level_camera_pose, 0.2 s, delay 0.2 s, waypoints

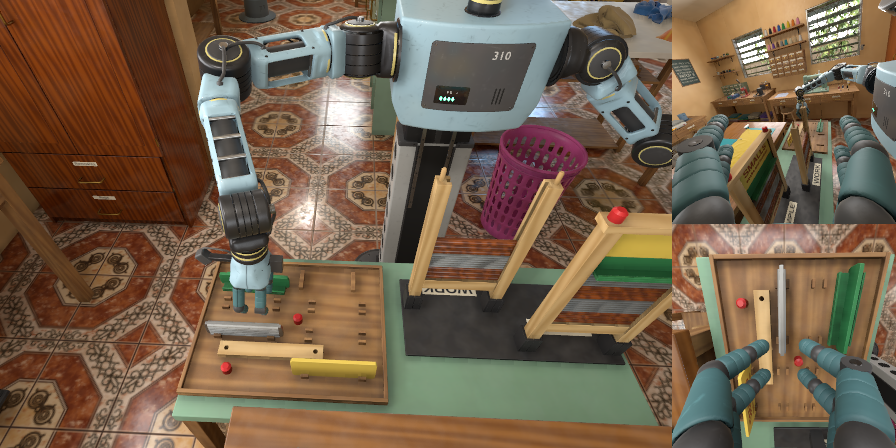R -145 633 409, -6 100 -1, 4 1 100, 30, tips 19 -23 131, 19 23 131, -19 23 131, -19 -23 131. L 597 260 549, -95 7 -31, -29 22 93, 112, tips 19 66 131, 19 -66 131, -19 -66 131, -19 66 131. Base. Camera 1556, 1 73 69, 100 -1 0
R464658352494600499504501600030t500500500i500500500m500500500r500500500 L649565387405507469471522593112t500500500i500500500m500500500r500500500 B500500500

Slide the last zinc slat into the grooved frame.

R458672352494600500504500600030
